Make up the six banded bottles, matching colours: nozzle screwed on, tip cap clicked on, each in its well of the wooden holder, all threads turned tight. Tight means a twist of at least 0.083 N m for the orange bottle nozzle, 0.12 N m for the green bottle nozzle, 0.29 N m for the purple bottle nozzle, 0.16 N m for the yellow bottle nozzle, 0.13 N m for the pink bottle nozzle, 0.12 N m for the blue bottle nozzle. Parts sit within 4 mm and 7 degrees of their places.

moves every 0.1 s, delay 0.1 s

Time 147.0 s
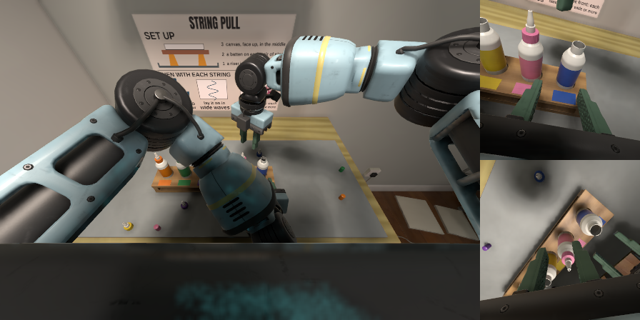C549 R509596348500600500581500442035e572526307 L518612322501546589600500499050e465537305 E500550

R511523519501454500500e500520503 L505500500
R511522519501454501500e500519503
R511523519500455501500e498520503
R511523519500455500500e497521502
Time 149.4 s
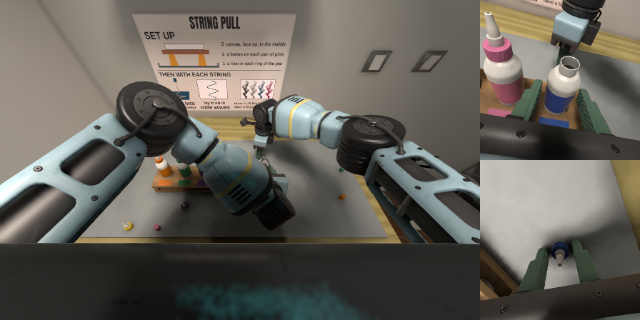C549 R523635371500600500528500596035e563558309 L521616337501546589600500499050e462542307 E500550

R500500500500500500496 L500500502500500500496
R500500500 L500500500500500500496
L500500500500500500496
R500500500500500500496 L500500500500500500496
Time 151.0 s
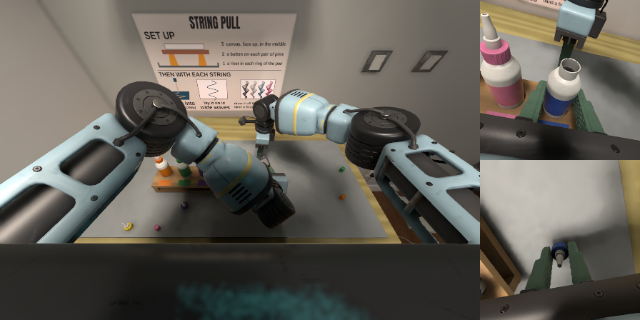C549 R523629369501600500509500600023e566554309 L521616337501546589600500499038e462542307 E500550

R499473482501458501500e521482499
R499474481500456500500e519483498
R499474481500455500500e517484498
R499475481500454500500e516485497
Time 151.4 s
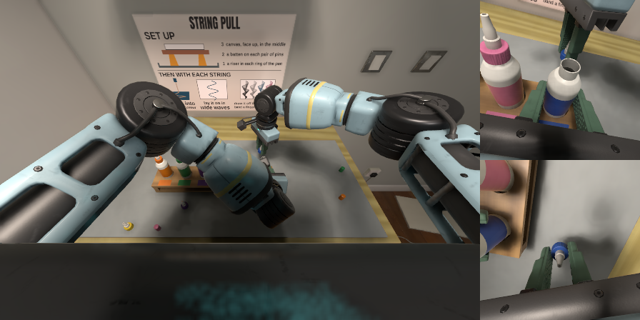C549 R522618361500600500449500586023e575547309 L521616338501546589600500499038e462542307 E500550

R499474481501455500500e515485496
R499474481500455500500e513485496
R499474481500454500500e512486496
R499476481500455500500e512488496
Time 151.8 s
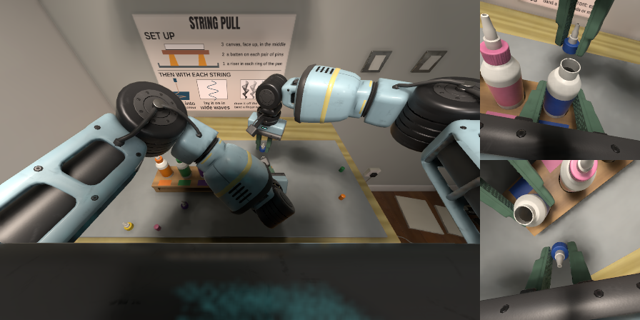C549 R521607353500600500406500534023e581540307 L521616338501546589600500499038e462542307 E500550

R499476481500454500500e511488496
R499482480500453500500e510492496
R499487480500453500500e509495496
R499492482500458500500e507497497
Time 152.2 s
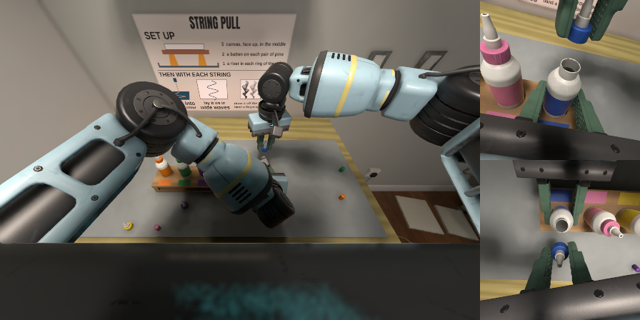C549 R521598345500600501406500466023e586535306 L521616338501546589600500499038e462542307 E500550

R499496485500465500500e506499498
R499497490500474500500e504499499
R500498494500484500500
R500499497499492500500
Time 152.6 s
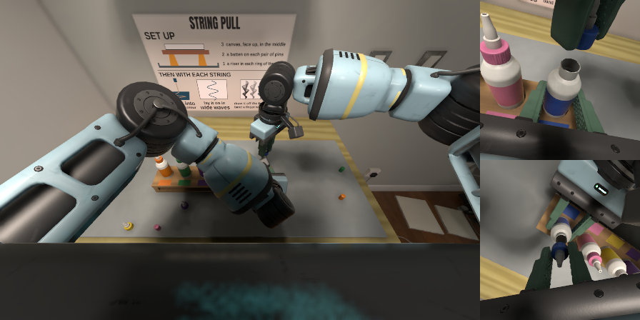C549 R520596339500600500432501427023e589534305 L521616338501546589600500499038e462542307 E500550

hold
hold
R500507499
R500513499
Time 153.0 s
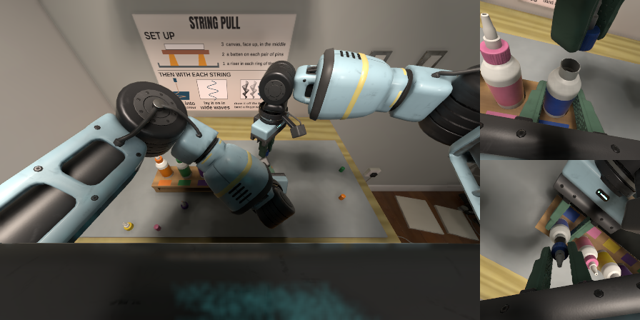C549 R520596338500600500435500424023e589534305 L521616338501546589600500499038e462542307 E500550

R500513499
R500510500
R500508500
R500507500
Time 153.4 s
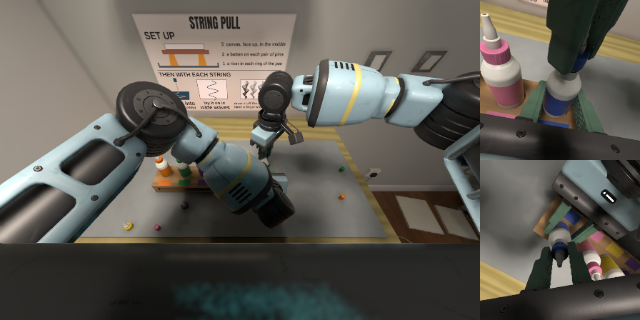C549 R520601338500600500435500424023e589537305 L521616338501546589600500499038e462542307 E500550

hold
hold
hold
R500502500
R500504500500504500500
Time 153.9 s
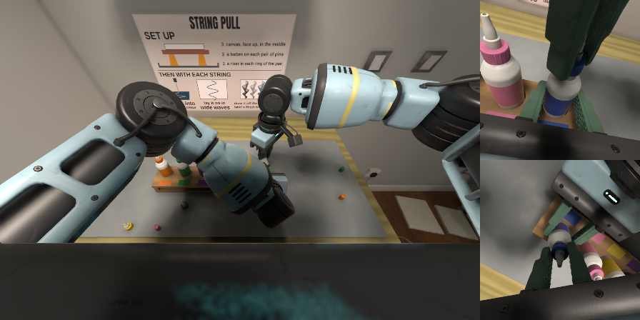C549 R520603338500600500435500424023e589538305 L521616338501546589600500499038e462542307 E500550

R500504500500523500500e500499500
R499502500500543500500e500497500
R499502500500552500500
R499502500500555500500e500498500
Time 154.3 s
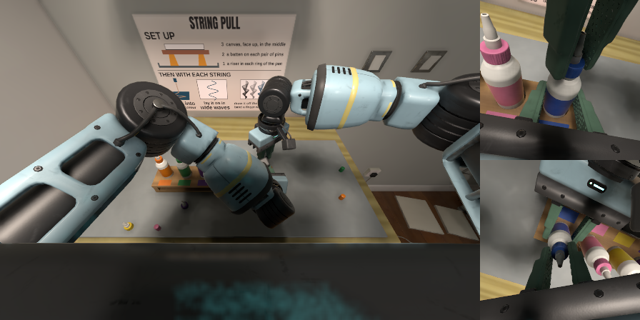C549 R520603338500600500414500449023e589538305 L521616338501546589600500499038e462542307 E500550

R500502500500555500500
R500502500499555500500
R500502500499555500500e499497500
R500502500500555500500
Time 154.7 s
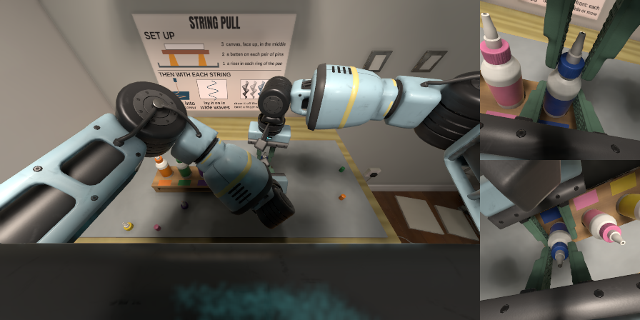C549 R520603338500600500404500527023e589537305 L521616337501546589600500499038e462542307 E500550

R499502500500556500500
R499502500499555500500e499497500
R499502500499554500500
R499502500499555500500
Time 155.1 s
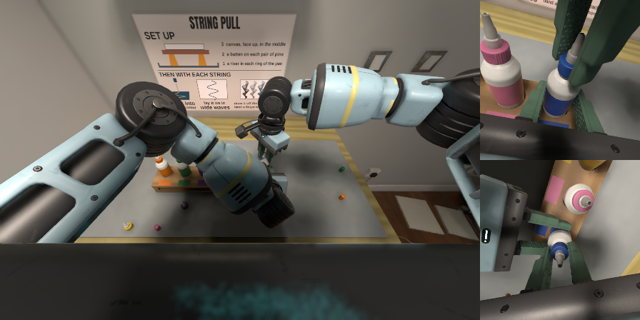C549 R520604338500600500453500588023e589535305 L521616338501546589600500499038e462542307 E500550

R500502499499554500500e499497500
R500502499499555500500
R499502499499554500500
R499502500499555500500e497496500
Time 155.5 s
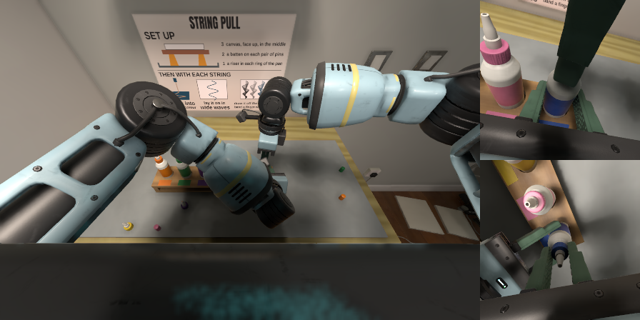C549 R520604338500600501532499595023e588534305 L521616337501546589600500499038e462542307 E500550

R499502500499555500500
R499502500499555500500
R499503499499555500500e499496500
R499503499499555501500
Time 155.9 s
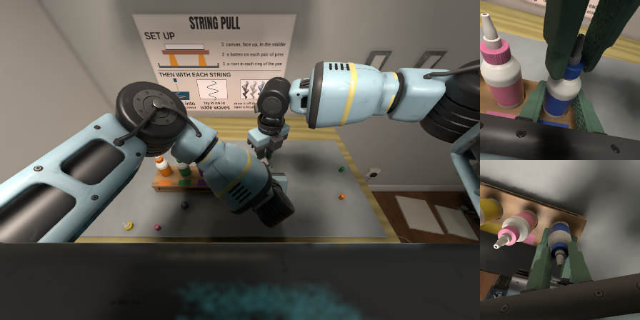C549 R520604338501600501591499542023e588533305 L521617338501546589600500499038e462542307 E500550

R499503499499554501500
R499503500499554500500e498495500 L500500500
R499503500499555500500
R499503499499555500500
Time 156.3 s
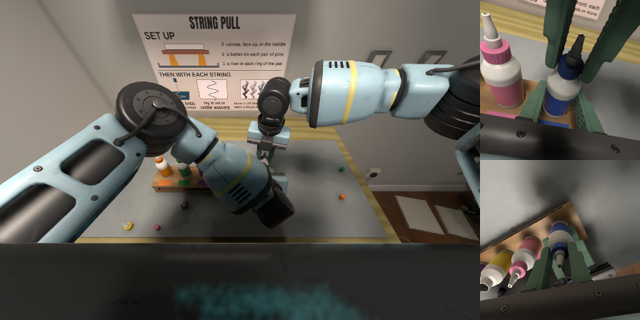C549 R520604338501600500593500463023e587530305 L521616337501546589600499499038e462542307 E500550

R500503499500555500500e499495499
R500503499499554500500
R499503500499555500500e497494499
R499503499499551500500
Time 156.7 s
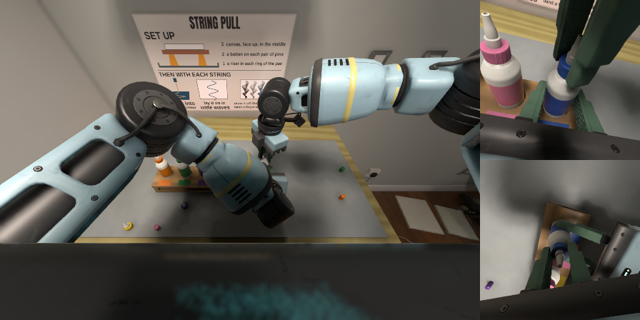C549 R520604338500600500537500407023e586528304 L521616338501546589600500499038e462542307 E500550

R499503499499532500500
R499503499499512500500
hold
hold
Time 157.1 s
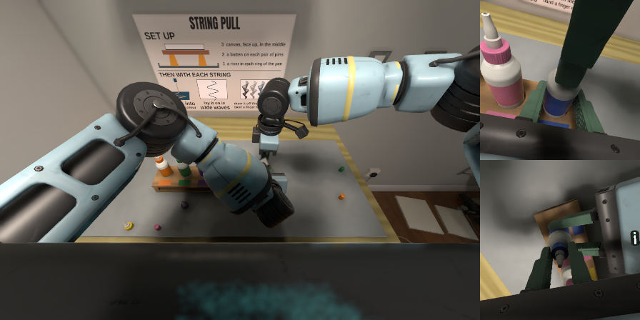C549 R520604338500600500489500401023e586526305 L521617338501546589600499499038e462542307 E500550

R500500500500500500500
hold
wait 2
R500500500500500500510
R500500500500500500508
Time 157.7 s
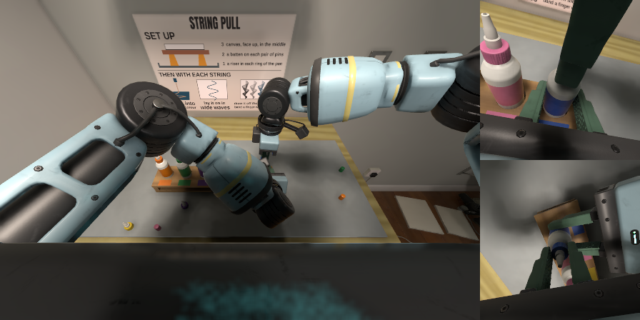C549 R520604338500600500488500401023e586526304 L521617338501546589600500499038e462542307 E500550

hold
hold
R500501500500498500500
R499500500500481500500
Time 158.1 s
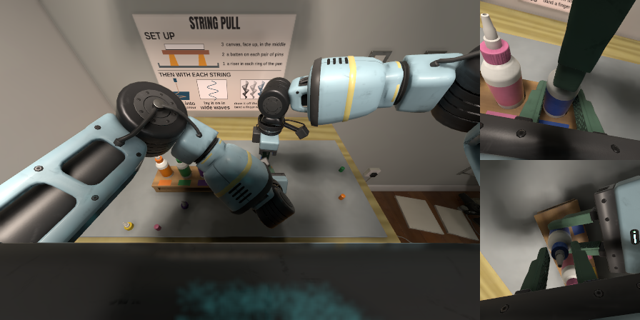C549 R520604338500600500488500401031e586526304 L521617338501546589600500499038e462542307 E500550

R499500499500461500500
R500500499500450500500e501506501
R500500500500446500500
R500500501501444501500e502504500
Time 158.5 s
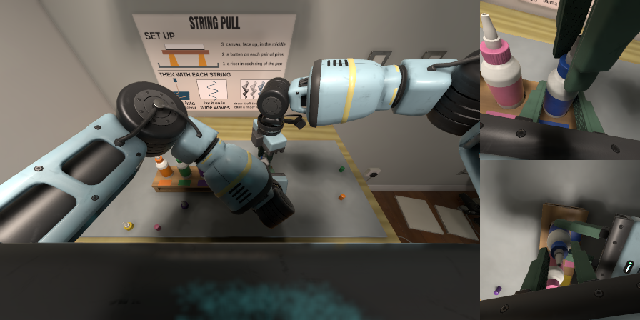C549 R520604338500600500545500411031e586529305 L521617338501546589600500499038e462542307 E500550

R500501500500444501500
R500499500500445500500
R500500500501445500500e501505501
R500500500501444501500
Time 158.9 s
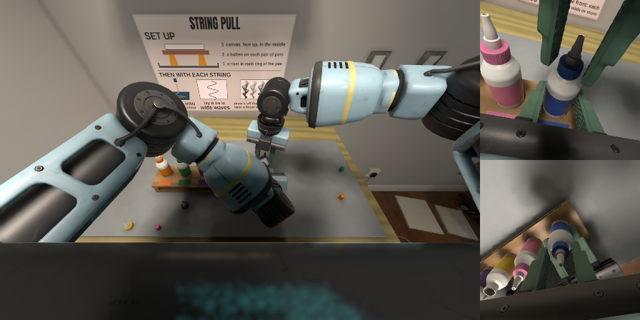C549 R520604338500600500596500474031e587531305 L521617338501546589600500499038e462542307 E500550

R501500500500445500500e501503500
R501500500500445500500
R500500500501444500500
R500501500501444500500e501504500
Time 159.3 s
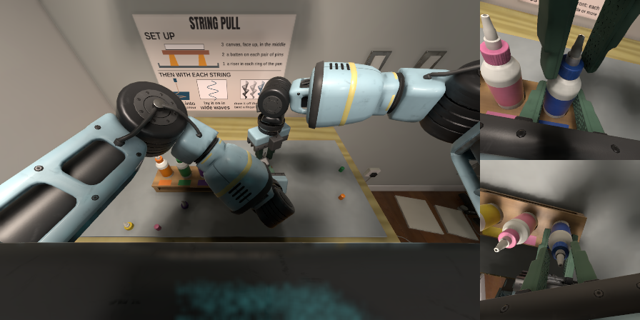C549 R520604338500600500585500553031e588533305 L521617338501546589600500499038e462542307 E500550

R500500500501444500500
R499500500500444500500e500502500
R500501500500445500500
R500500500500445500500
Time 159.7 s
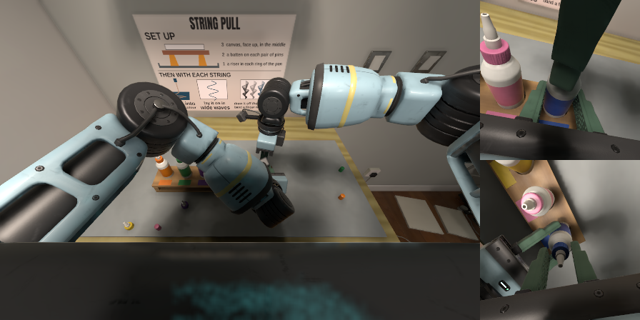C549 R520604338500600500517500598031e588535305 L521617338501546589600500499038e462542307 E500550

R500500500500444500500e501503500
R500500500501445501500
R500500500501445501495e501501500
R500500500500460500500
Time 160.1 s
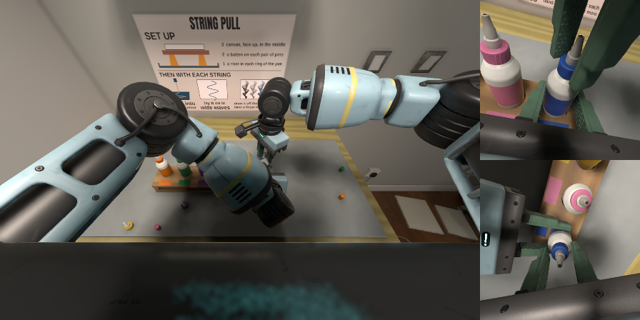C549 R520604338500600500439500579031e589537305 L521617338501546589600500499038e462542307 E500550

R500500500500483500495
hold
R500500500500500500495
hold
R500500500500501500500
R500500500500516500500
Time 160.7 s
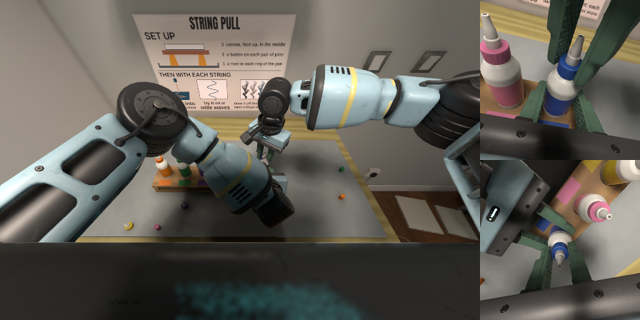C549 R520604338500600500421500561023e589537305 L521617338501546589600500499038e462542307 E500550

R500501500500537500500
R500501500500549500500e499497500
R500501500499551500500
R500501500499553499500
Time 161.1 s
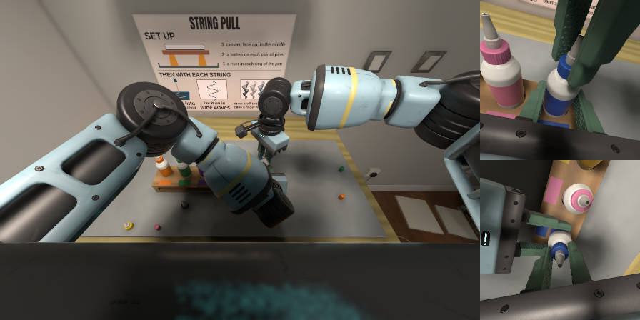C549 R520604338500600500456500590023e589536305 L521617338501546589600500499038e462542307 E500550

R500501500499553499500e498496501
R500501500499552500500
R500501500499552500500
R500501499499552500500e498496500
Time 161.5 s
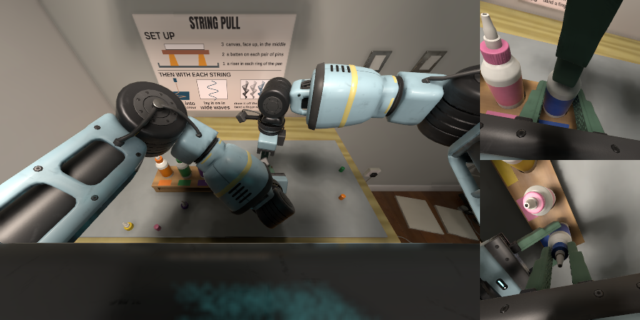C549 R520604338500600500532500595023e588535305 L521616338501546589600500499038e462542307 E500550

R500501499499552500500
R499502499499553500500
R499502499499553500500e498496500
R499502499499552500500
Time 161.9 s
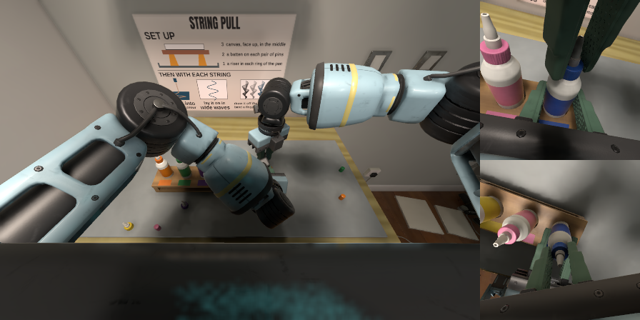C549 R520604338500600501589500545023e588533305 L521617338501546589600500499038e462542307 E500550

R499502499499552500500
R499502499499553500500e498496500
R499502499499553501500
R499502499499553501500
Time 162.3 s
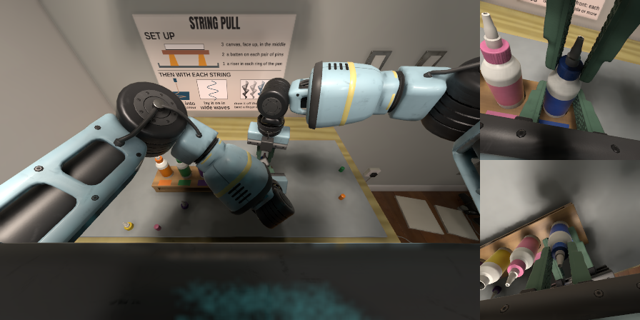C549 R520604338501600501595499469023e587531305 L521617338501545589600500499038e462542307 E500550

R499502499499553501500e498495500
R499502499499552500500
R499502499499551500500
R499502499499537500500
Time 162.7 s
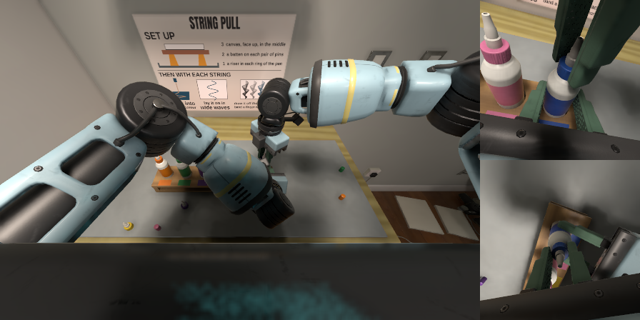C549 R520604338500600500545500411023e586529305 L521616338501546589600499499038e462542307 E500550

R499502499499517500500
hold
R500502500
R500500500500500500500
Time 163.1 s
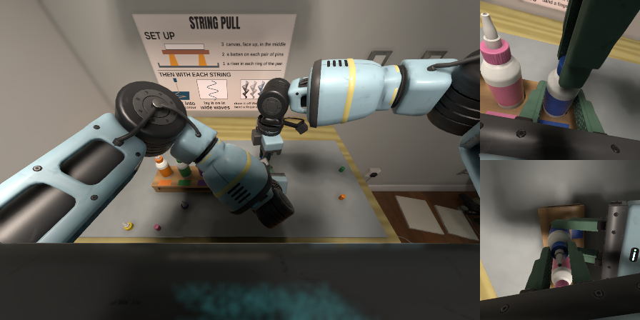C549 R520604338500600500514500401023e586528305 L521616338502546589600500498038e462542307 E500550

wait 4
R500500500500500500512 L500500500500500500512
hold
hold
hold
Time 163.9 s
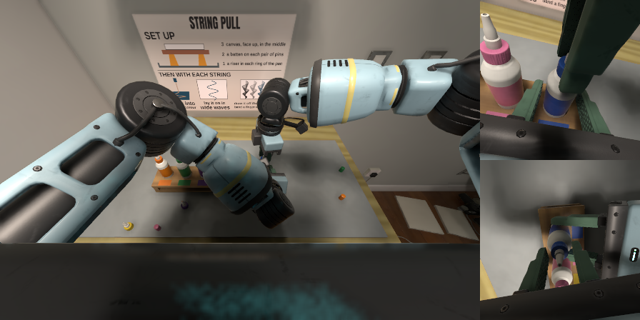C549 R520604338500600500514500401035e586528305 L521616337502546589600500498050e462542307 E500550

L500499496
L500498489
L500495480
L500493470
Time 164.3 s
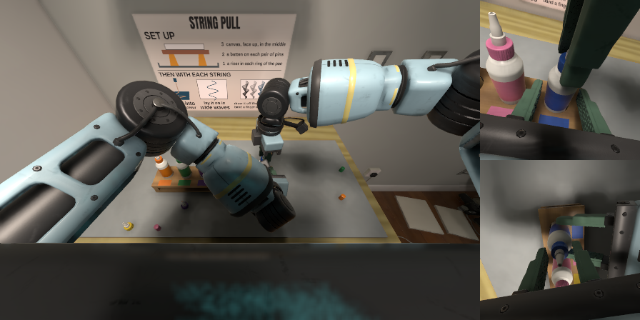C549 R520604338500600500514500401035e586528304 L521616334501546589600500499050e462542307 E500550

R500497500 L495493468499498497500
R499491499501499500500 L485496474496495492500
R496484498504495501500 L472500485492491485496
R491480497508487502500 L459503494489486477500
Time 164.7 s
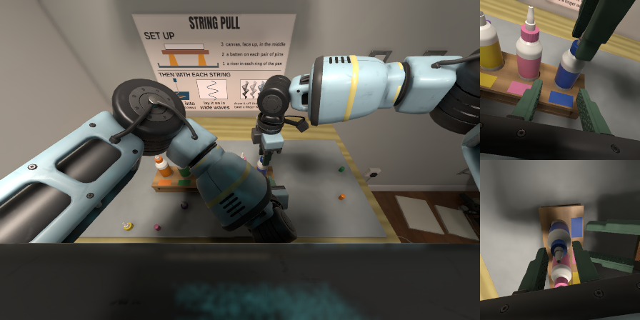C549 R520602338500600502515502401035e586528304 L516613322501549587600492503050e461541307 E500550

R487482495513480502500 L449505499487481473496
R483487494517474501500 L445507499485478472496
R481492492520471499515e500485496 L443507497485476472496
R480497492521471498500 L443507494485475473496
